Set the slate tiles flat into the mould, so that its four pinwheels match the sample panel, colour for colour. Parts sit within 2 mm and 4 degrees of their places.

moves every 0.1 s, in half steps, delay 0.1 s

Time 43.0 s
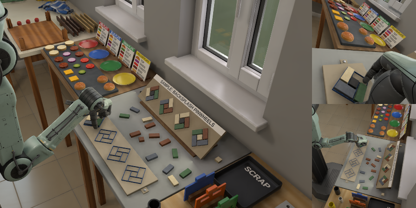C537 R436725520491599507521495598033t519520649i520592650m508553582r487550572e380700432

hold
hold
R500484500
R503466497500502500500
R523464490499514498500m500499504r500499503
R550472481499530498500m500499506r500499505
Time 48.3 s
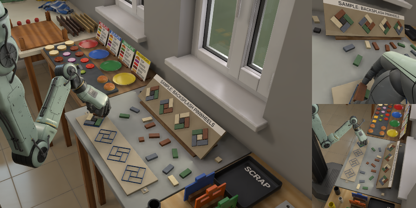C537 R436720529490597521597514480026t519525648i520587650m508553581r487550572e390701446

R501516502
R500514500498500501500
R500508500
R500506497
R502504496t501503500
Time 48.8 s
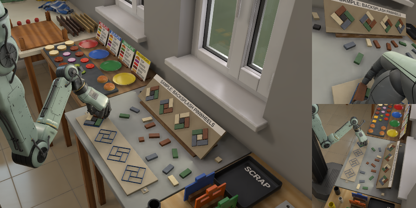C537 R436723529489597520597515480026t519525648i520587650m508553581r487550572e390701445

R503502500493500501500t500501500i500499500
R501502504487500503500t499500500i500501500
R501502504490500504500t499500500
Rt500499500i500501500
Ri500502500
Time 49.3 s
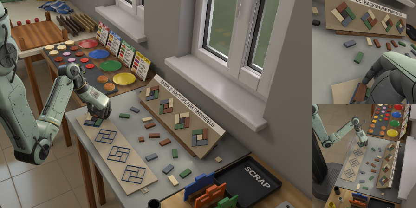C537 R436724529487598514596516479028t519523649i520588650m508553581r487550572e391700449

Rt500497500i500504500
Rt500497500i500504500
Ri500503500
hold
Ri500502500
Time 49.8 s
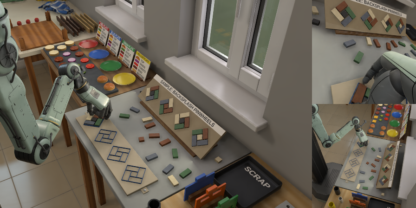C537 R436724529487598514596515479033t519520649i520592650m508553581r487550572e391700449

Ri500502500
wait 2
R499484498503500497500
R498466501506498495500t500498500i500503500m500500501r500500501
R507456520506494492500t500495500i500505500m500499505r500499504
R518454545499488490500t501491500i500507500m500499506r500499506
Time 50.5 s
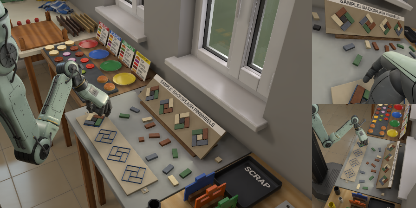C537 R437718531491598517597512481037t519518649i520596650m508553582r487549573e391700450

R530462572488482492500t501490500i500509500m500500506r500499505
R539474591479478494500t500489500i499510500m500500504r500500503
R544486594472478498500t500489500i500510500r500500502
R545494588470478502500t500489500i500510500
R546496587473478500500t500492500i500507500
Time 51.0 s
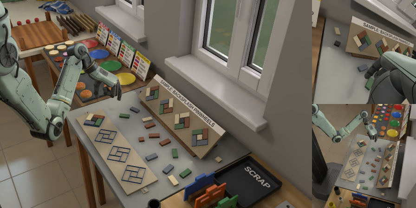C537 R447711553493600494600507499062t519501649i520612650m508552589r487549579e399692479

R550498589476476494500i500504500m500500501
R554506586479476491500
R555518579484476490500
R557528572486476491500
R561532561488478489500
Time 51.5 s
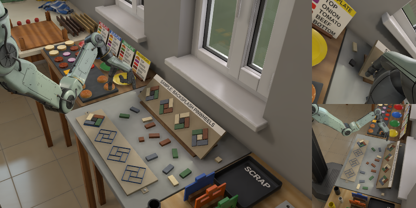C537 R463714575502596473598503520068t519497649i519616650m508552590r487549579e407678500

R563534551490480488500
R553538533492484491500
R537536515496488495500
R520522504500494497500
hold
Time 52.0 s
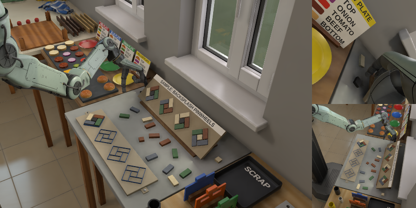C537 R475722583512593466595500532068t519497649i519616650m508552590r487549579e412670507

hold
hold
hold
R500504500
R500514500
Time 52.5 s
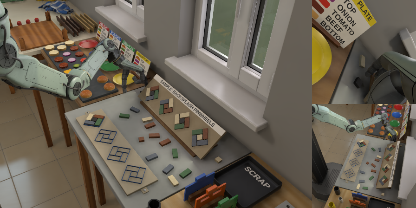C537 R475723583512594467595499533068t519497649i519616650m508552590r487549579e412671507

R499526498498500501500
R499524498
R500514500
R495506497
R488502495
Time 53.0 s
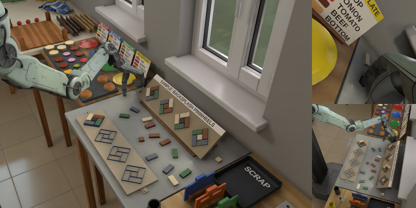C537 R475727582512593466595500533068t519497649i519616650m508552590r487549579e412671507

R478500493
R474500491
R472500490
R471500488
R471500491
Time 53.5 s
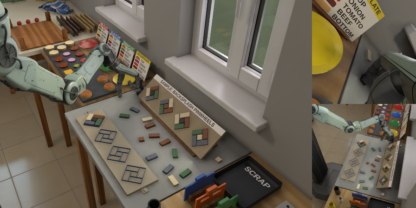C537 R468727580512593467595500533068t519497649i519616650m508552590r487549579e408675503

R471500491
R472500490
R474498491
R485486495
R499474498
